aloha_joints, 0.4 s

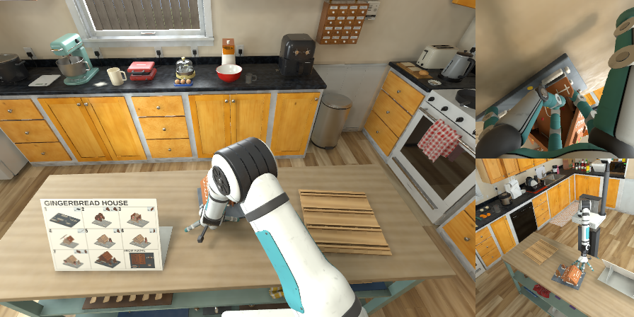R joints -32 53 108 43 -15 -24, 595 285 910, 52 12 -85, 83 16 53, 36, tips 0 16 129, 112 -36 129, 17 26 150, -17 26 150, -112 -37 129. Torso joints 843. Base. Camera 26 186 1794, 73 -2 -68, -3 -100 0
[-0.560, 0.920, 1.879, 0.743, -0.258, -0.411, 0.23, 0.000, 0.016, 0.129, 0.112, -0.036, 0.129, 0.017, 0.026, 0.150, -0.017, 0.026, 0.150, -0.112, -0.037, 0.129, 0.843, 0.000, 0.000, 0.000]

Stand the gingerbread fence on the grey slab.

[-0.561, 0.945, 1.866, 0.712, -0.267, -0.379, 0.13, 0.000, 0.019, 0.126, 0.112, -0.036, 0.130, 0.015, 0.020, 0.148, -0.016, 0.019, 0.148, -0.112, -0.037, 0.129, 0.843, 0.000, 0.000, 0.000]
